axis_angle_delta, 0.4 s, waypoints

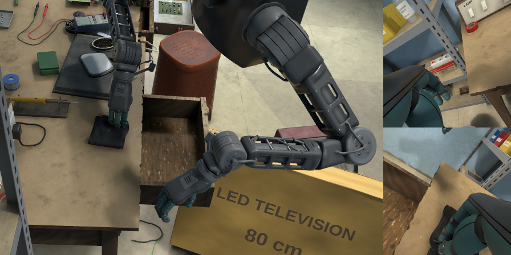R 324 -39 747, 3 4 -100, 56 83 5, 0, tips 14 38 125, 21 50 126, 4 51 126, -12 48 121. L 349 360 827, 0 1 -100, -100 7 0, 55, tips 15 -12 124, 21 -82 126, 4 -82 125, -13 -82 121. Base. Camera 797 975 1870, -42 -57 -70, -87 48 13

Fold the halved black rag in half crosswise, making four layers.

right position: -0.1 -0.4 -0.1; rotation: 0.84 -0.54 0.00 1.5; gripper: 0.0; thumb: 0.2 1.9 -0.7; index: -0.1 -1.1 -0.4; middle: 0.1 -0.7 -0.4; ring: 0.0 0.0 0.0
left position: 0.0 0.0 0.0; gripper: 5.5; thumb: 0.0 0.1 0.0; index: 0.0 0.0 0.0; middle: 0.0 0.0 0.0; ring: 0.0 0.0 0.0
base: 0.0 0.0 0.0
